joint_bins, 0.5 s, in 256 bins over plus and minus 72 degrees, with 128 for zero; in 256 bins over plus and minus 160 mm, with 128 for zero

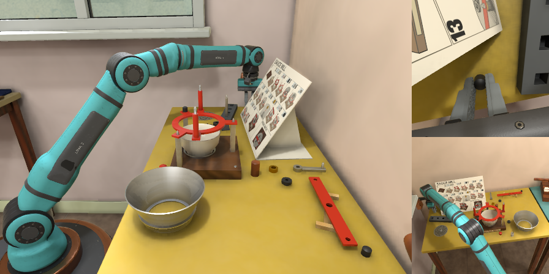R joints 23 38 57 0 85 -53, 937 -373 30, -1 0 -100, -50 87 0, 16. Base. Camera -187 -900 455, 74 51 -43, 56 -83 -2

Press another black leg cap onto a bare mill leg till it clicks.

130 120 121 128 143 126 0 128 128 128
